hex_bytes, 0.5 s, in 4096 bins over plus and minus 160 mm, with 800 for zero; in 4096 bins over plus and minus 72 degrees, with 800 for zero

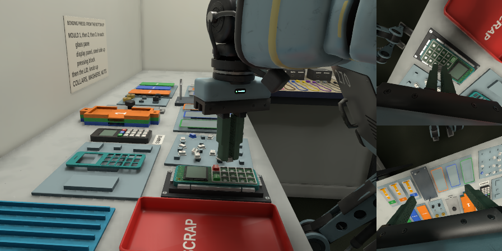R 130 -71 915, 0 100 0, -15 0 -99, 110. L 71 191 456, 0 100 0, -94 0 -33, 9. Base. Camera 250, 1 31 95, 100 -2 0

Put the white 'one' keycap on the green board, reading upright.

80080080080080080000092A89E8BC7F67FDA1BF24800800800
